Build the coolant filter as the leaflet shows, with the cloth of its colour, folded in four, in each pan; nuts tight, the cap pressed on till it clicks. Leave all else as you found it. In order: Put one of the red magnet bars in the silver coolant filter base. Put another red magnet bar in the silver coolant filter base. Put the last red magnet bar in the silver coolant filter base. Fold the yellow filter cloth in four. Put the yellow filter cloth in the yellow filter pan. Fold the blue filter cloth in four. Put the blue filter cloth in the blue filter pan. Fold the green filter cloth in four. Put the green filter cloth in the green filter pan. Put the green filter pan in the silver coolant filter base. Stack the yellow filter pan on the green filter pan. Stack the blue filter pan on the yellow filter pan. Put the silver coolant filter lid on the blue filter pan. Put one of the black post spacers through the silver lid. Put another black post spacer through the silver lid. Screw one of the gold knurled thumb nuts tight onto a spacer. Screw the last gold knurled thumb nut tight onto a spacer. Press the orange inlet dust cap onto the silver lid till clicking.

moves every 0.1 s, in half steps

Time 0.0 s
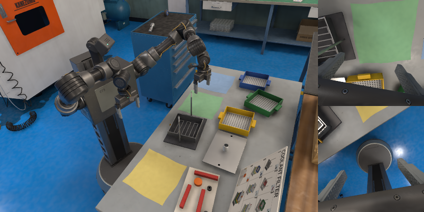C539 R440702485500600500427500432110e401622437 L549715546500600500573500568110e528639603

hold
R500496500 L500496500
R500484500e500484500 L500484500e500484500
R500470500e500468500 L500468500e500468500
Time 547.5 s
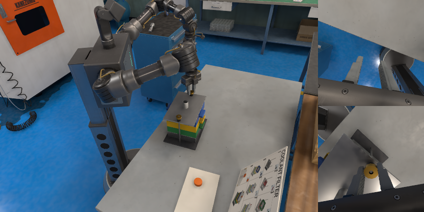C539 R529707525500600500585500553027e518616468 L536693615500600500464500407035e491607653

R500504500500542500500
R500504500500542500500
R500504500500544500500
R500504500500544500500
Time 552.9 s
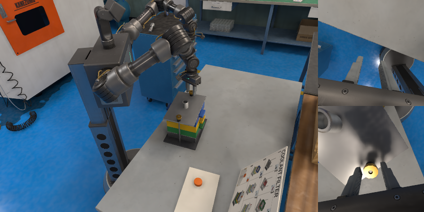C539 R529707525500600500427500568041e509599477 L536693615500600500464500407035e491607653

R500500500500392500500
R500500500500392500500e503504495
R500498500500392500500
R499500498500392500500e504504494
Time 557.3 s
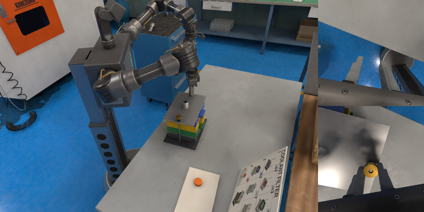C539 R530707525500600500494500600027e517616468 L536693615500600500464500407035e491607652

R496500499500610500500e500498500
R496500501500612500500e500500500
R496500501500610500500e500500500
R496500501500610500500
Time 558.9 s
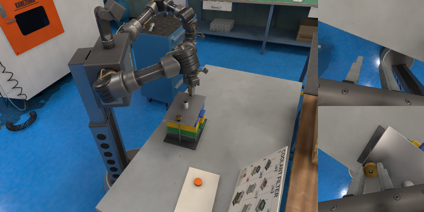C539 R529707525500600500539500408027e518618468 L536693615500600500464500407035e491607653

hold
hold
R500500500500500500514
R500502500
hold
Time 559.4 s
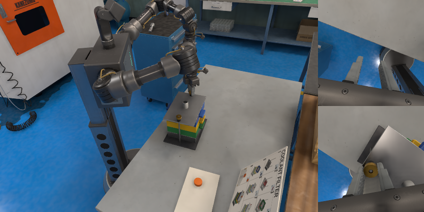C539 R529707525500600500537500407033e518618468 L536693615500600500464500407035e491607653

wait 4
R500498500
R500498500500498500500
R500498500500478500500e496486506
R500498500500454500500
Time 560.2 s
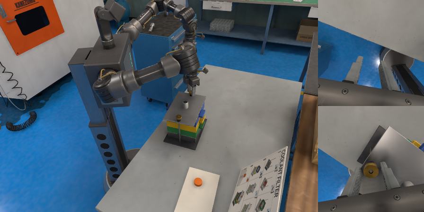C539 R529707525500600500539500408041e518618468 L536693615500600500464500407035e491607653

R500498500500426500500
R498500501500404500500
R499500498500394500500
R499500498500392500500e490474509
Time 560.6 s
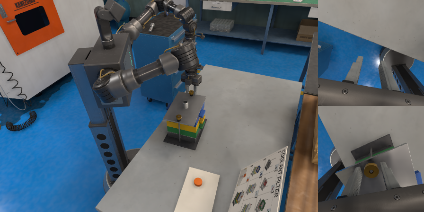C539 R529707525500600500583500444041e517614469 L536693615500600500464500407035e491607653

R499500498500392500500
R498498501500390500500
R500500500500392500500
R500500500500392500500e489474510
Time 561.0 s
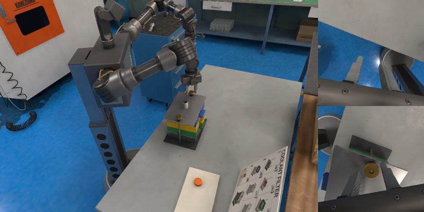C539 R529707525500600500598500519041e515609471 L536693615500600500464500407035e491607652

R500500500500392500500
R500498500500390500500
R498500501500390500500e489478512
R500500500502390499500
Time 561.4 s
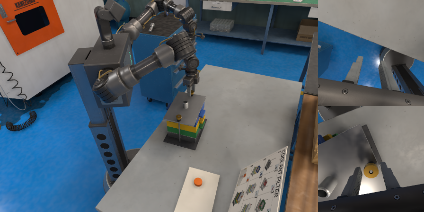C539 R529707525500600500548500588041e513604474 L536693615500600500464500407035e491607652

R500500500502392499500
R500498500500392500500e484476516
R500498500500392500500
R500500500500390500500e494492506
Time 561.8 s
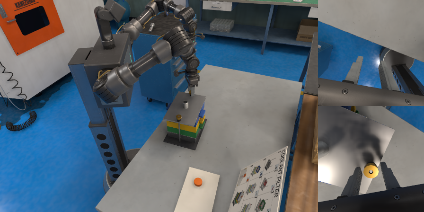C539 R529707525500600500481500598041e510600477 L536693615500600500464500407035e491607652

R499500498500390500500
R499500498500392500500e502500499
R500500500500390500500
R500500500500392500500e503504497
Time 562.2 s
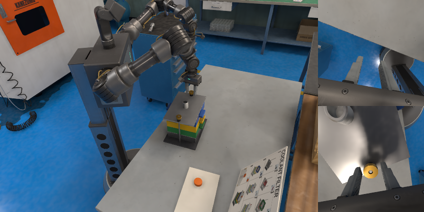C539 R529707525500600500412500548041e509599477 L536693615500600500464500407035e491606653

R500500500500390500500
R500500500500392500500e503504495
R500498500500392500500
R500500500500392500500e503502495
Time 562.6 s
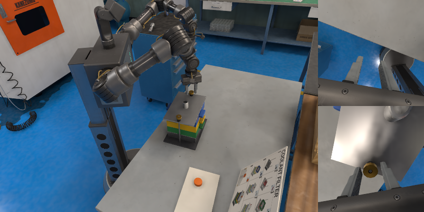C539 R529707525500600500404500472041e509600477 L536693615500600500464500407035e491607653

R500500500500390500500
R500500500500394500500e503504495
R499500498500412500500
R499500498500436500500
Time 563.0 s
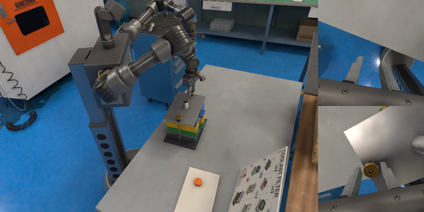C539 R529707525500600500447500415041e510600477 L536693615500600500464500407035e491607653

R499500498500464500500
hold
hold
R500498500
hold
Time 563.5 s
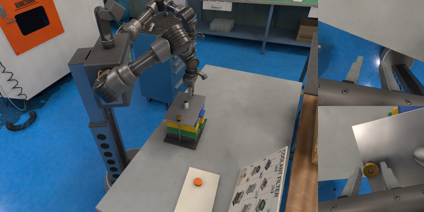C539 R529707525500600500461500408041e509599477 L536693615500600500464500407035e491607653

hold
R500500500500500500460
hold
hold
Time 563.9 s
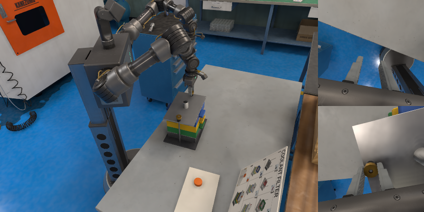C539 R529707525500600500461500408027e509599477 L536693615500600500464500407035e491607653

hold
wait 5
R500502500500504500500
R500502500500522500500
R500502500500546500500
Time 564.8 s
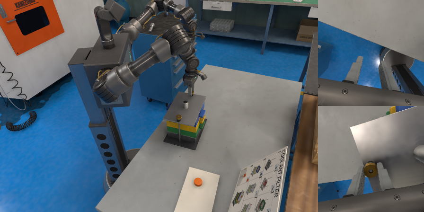C539 R529707525500600500453500412027e509599477 L536693615500600500464500407035e491607653

R500502500500576500500
R500502500500600500500
R499502498500612500500
R499502498500612500500
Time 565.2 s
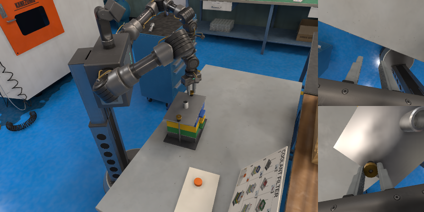C539 R529707525500600500408500462027e512603474 L536693615500600500464500407035e491607653

R499502498500612500500
R499502498500612500500
R499502498500612500500
R497502499500612500500
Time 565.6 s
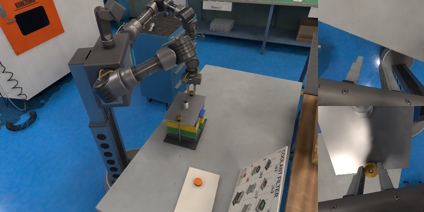C539 R530707525500600500404500528027e514608472 L536693615500600500464500407035e491607653

R497502499500614500500e509520489
R497502499500612500500
R497502499500612500500
R497502499500614500500
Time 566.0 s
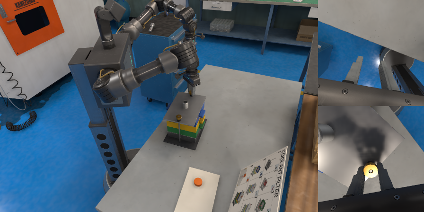C539 R530707525500600500462500592027e516613469 L536693615500600500464500407035e491607653

R497502499500612500500
R497502499500612500500e506516492
R497502499500612500500e500500500
R498502501500612500500
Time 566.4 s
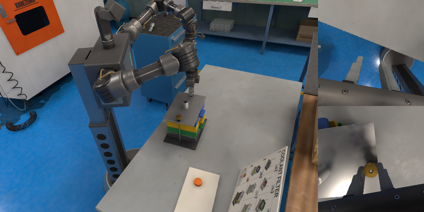C539 R530707525500600500539500592027e517616468 L536693615500600500464500407035e491607653

R498502501500612500500e500500500
R498502501500610500500e499498503
R498502501500610500500
R498500501500610500500e500500500
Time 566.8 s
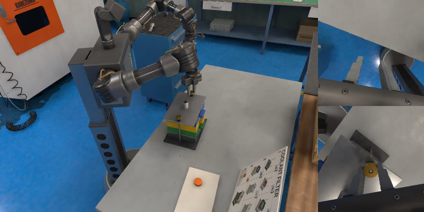C539 R530707524500600500593500538027e518616468 L536693615500600500464500407035e491607652

R498500501500610500500
R498500501500612500500e499496503
R498500501500612500500e499496503
R498500501500610500500
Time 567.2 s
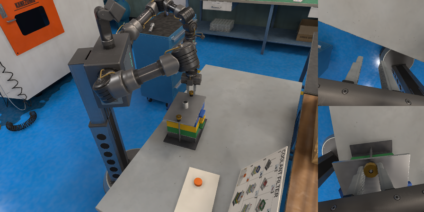C539 R529707524500600500592500462027e517616468 L536693615500600500464500407035e491607653

R498500501500612500500e501504502
R500500500500608500500e499496503
R500500500500590500500
R500500500500566500500
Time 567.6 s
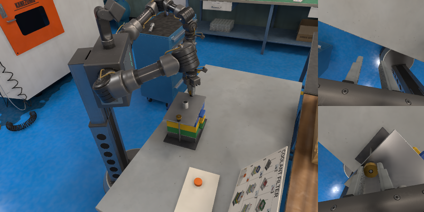C539 R529707525500600500547500412027e518616468 L536693615500600500464500407035e491607653

R500500500500538500500
hold
hold
hold
R500500500500502500514
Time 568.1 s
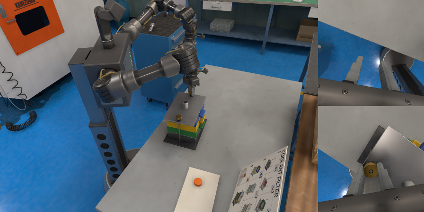C539 R529707525500600500538500407027e518618468 L536693615500600500464500407035e491607653

R500502500
hold
hold
hold
hold
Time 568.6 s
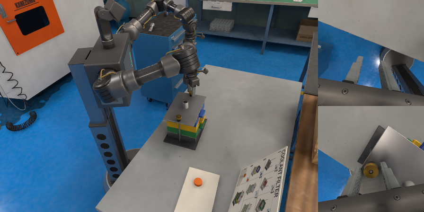C539 R529707525500600500537500407041e518618468 L536693615500600500464500407035e491607653

hold
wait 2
R500498500500496500500
R500498500500478500500
R500498500500454500500
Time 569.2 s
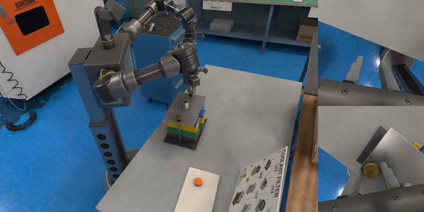C539 R529707525500600500543500410041e518617468 L536693615500600500464500407035e491607653

R500500500500426500500e493480511
R498500501500404500500
R497500499500394500500
R499498498500390500500
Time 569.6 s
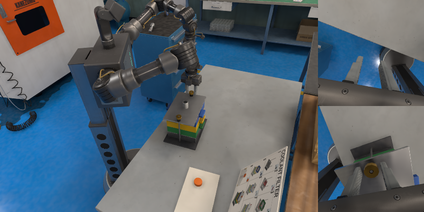C539 R529707525500600500592500461041e517614469 L536693615500600500464500407035e491607653

R500500500500390500500e489474512
R500500500500392500500
R500500500500392500500
R500498500500392500500
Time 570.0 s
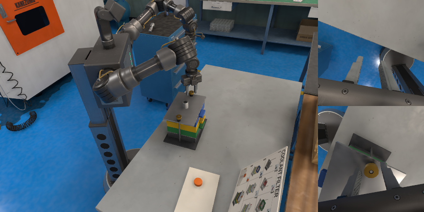C539 R529707525500600500593500538041e515609471 L536693615500600500464500407035e491607652

R500500500502392499500e489476512
R499500498502392499500
R499500498500390500500
R498498501500390500500
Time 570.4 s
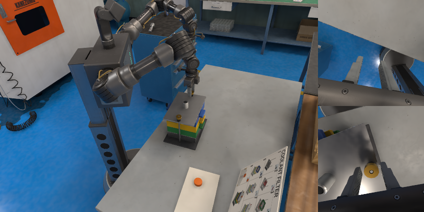C539 R529707525500600500539500592041e512604474 L536693615500600500464500407035e491607653

R501498502500390500500e485476518
R500500500500392500500
R499500498500392500500e492486509
R500500500502392499500
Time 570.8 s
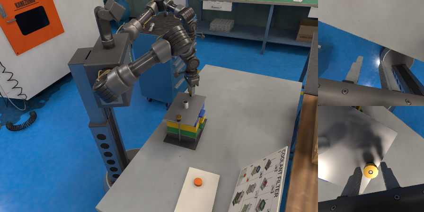C539 R529707525500600500462500593041e510600477 L536693615500600500464500407035e491607653

R500500500502390499500e501500497
R500500500500392500500e501502497
R499500498500392500500e501504497
R500500500500390500500e500500500
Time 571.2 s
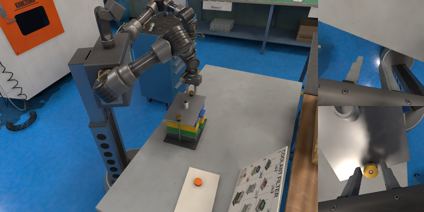C539 R529707525500600500412500548041e510600477 L536693615500600500464500407035e491607653

R500498500500390500500e501502497
R500498500500390500500
R500500500500390500500e501502497
R500500500500392500500
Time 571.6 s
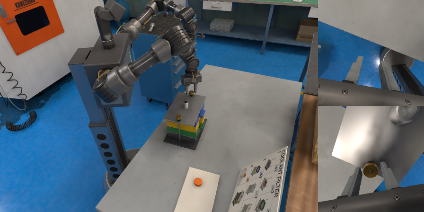C539 R529707525500600500404500472041e510600477 L536693615500600500464500407035e491607653

R500500500500392500500e498498501
R499500498500394500500e499500498
R498500501500412500500
R500500500500436500500
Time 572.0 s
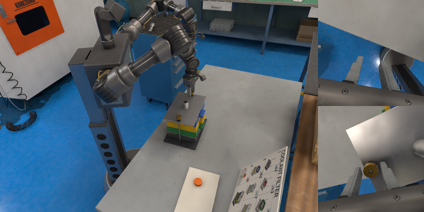C539 R529707525500600500452500412041e509600477 L536693615500600500464500407035e491607653

R500500500500464500500
hold
hold
hold
R500498500500500500460
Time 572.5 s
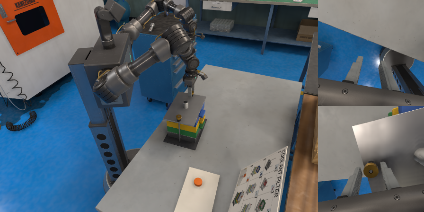C539 R529707525500600500461500408041e509599478 L536693615500600500464500407035e491607652

hold
hold
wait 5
R500502500
R500502500500504500500
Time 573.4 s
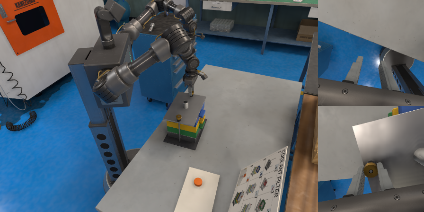C539 R529707525500600500461500408027e509599478 L536693615500600500464500407035e491607652

R500502500500522500500
R500502500500548500500
R500502500500576500500
R500502500500598500500
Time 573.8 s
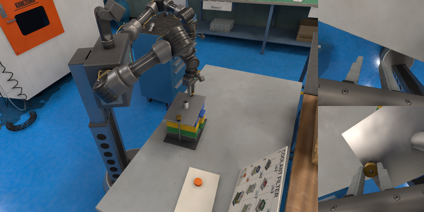C539 R529707525500600500429500429027e510601476 L536693615500600500464500407035e491607652

R500502500500610500500
R499502498500614500500
R499502498500612500500
R499502498500612500500
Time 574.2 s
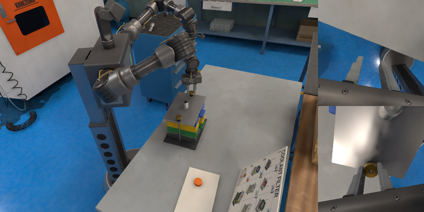C539 R529707525500600500400500500027e513606473 L536693615500600500464500407035e491607653

R497502499500610500500e511520488
R497502499500612500500
R497502499500614500500
R497502499500612500500
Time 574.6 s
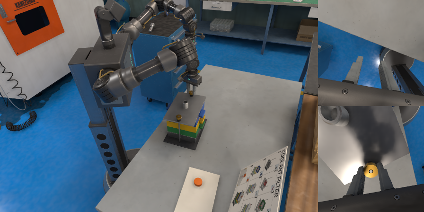C539 R530707525500600500423500564027e515610470 L536693615500600500464500407035e491607653

R497502499500612500500
R497502499500612500500
R497502499500612500500e507520496
R498502501500612500500
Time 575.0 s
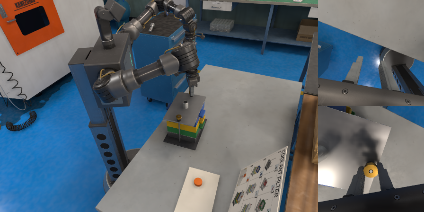C539 R530707525500600500500500600027e517615468 L536693615500600500464500407035e491607653

R498502501500612500500e502508499
R498502501500612500500e501502502
R498502501500612500500e501502502
R498502501500612500500e499498503
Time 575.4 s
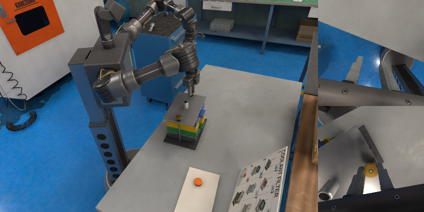C539 R530707525500600500563500578027e518616468 L536693615500600500464500407035e491607653

R498502501500614500500
R498502501500612500500e501502502
R498502501500610500500e499498504
R498502501500612500500
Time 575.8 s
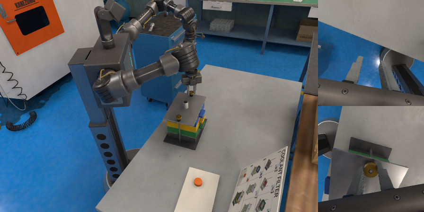C539 R529707525500600500600500510027e517616468 L536693615500600500464500407035e491607652

R498502501500612500500e500500500
R498502501500612500500
R498502501500612500500e504512499
R498500501500610500500e502506499
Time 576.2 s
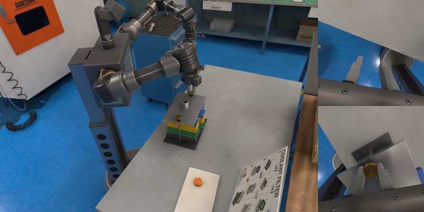C539 R529707525500600500571500430027e518617468 L536693615500600500464500407035e491607653

R500500500500592500500e498494501
R500500500500568500500
R500500500500538500500
hold
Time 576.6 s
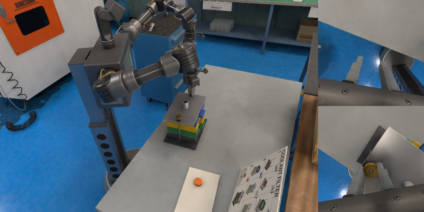C539 R529707525500600500539500408027e518617468 L536693615500600500464500407035e491607653

hold
hold
R500500500500502500514
R500502500
hold
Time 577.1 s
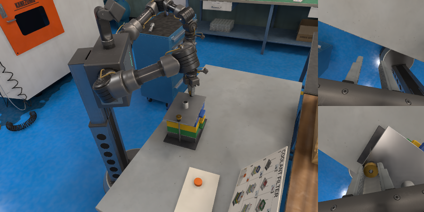C539 R529707525500600500538500407035e518617468 L536693615500600500464500407035e491607653

hold
hold
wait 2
R500498500500498500500
R500498500500478500500
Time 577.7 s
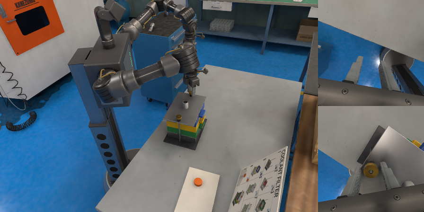C539 R529708525500600500538500407041e518617468 L536693615500600500464500407035e491607653

R500498500500454500500e495486504
R498500501500426500500
R497500499500404500500
R500498500500394500500e492476507
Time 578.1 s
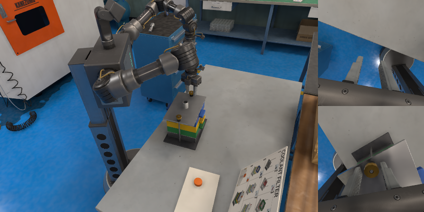C539 R529707525500600500583500444041e517615469 L536693615500600500464500407035e491607652

R499500498500392500500
R500500500500390500500
R500500500500390500500e489474512
R500500500500392500500
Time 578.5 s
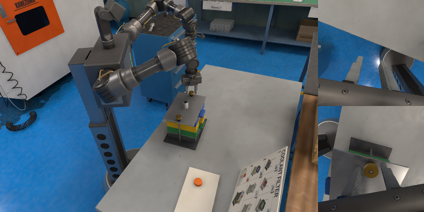C539 R530707525500600500598500519041e515610471 L536693615500600500464500407035e491607652

R500498500500390500500
R499500498500392500500
R500500500500392500500e487476513
R498500501500392500500
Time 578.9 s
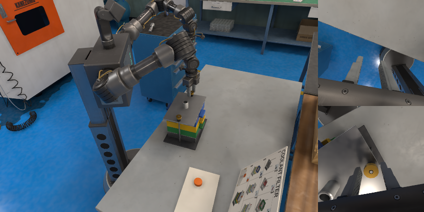C539 R529708525500600500556500583041e513605473 L536693615500600500464500407035e491607653

R498498501500390500500
R500498500500392500500e486476515
R500500500500392500500
R499500498500390500500e495492504
